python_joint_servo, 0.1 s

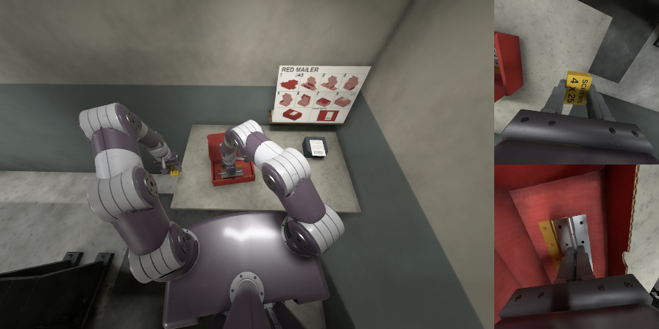R joints -27 58 31 63 0 28 -63, 458 8 31, 0 0 -100, -100 0 0, 9. L joints 15 41 23 89 1 27 -16, 454 288 134, -1 0 -100, 0 100 0, 40. Torso joints 799. Base. Camera 1 -21 861, 51 -7 -86, -14 -99 -1
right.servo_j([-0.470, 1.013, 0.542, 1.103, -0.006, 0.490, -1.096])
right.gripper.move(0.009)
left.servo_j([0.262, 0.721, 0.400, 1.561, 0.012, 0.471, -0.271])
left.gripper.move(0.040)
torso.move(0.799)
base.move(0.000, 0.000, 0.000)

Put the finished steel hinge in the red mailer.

right.servo_j([-0.468, 1.048, 0.538, 1.079, -0.006, 0.481, -1.100])
right.gripper.move(0.000)
left.servo_j([0.262, 0.724, 0.399, 1.557, 0.012, 0.474, -0.270])
left.gripper.move(0.031)
